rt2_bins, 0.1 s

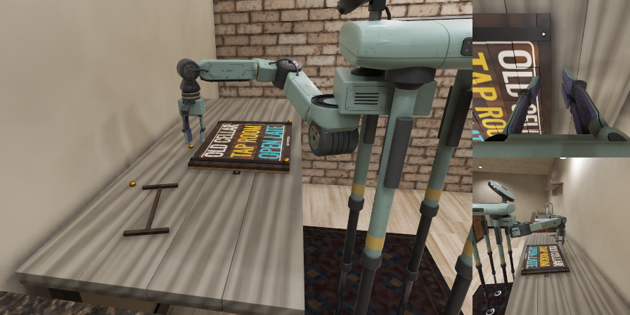R 694 -152 74, -1 0 -100, 100 0 -1, 40. Base. Camera 331 846 479, 19 -89 -42, -98 -19 -4

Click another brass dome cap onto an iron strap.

0 139 147 128 128 128 128 170 128 128 128
